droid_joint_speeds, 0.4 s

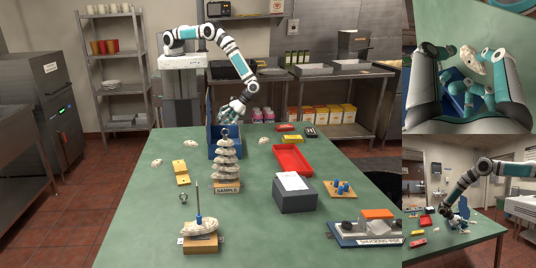R joints -46 76 65 -29 71 7, 510 299 61, 2 -64 -77, 56 64 -52, 54, tips 0 -49 147, 33 -10 146, -13 -17 93, -20 27 146, -47 -15 147. Torso joints 888. Base. Camera 1942 189 633, -91 -2 -41, 0 100 -5

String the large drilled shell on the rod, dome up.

[0.07, 0.07, -0.01, -0.04, -0.07, 0.01, 0.66, 0.000, 0.000, 0.000, 0.000, 0.000, 0.000, 0.000, 0.000, 0.000, 0.000, 0.000, 0.000, 0.000, 0.000, 0.000, 0.000, 0.000, 0.000, 0.000]
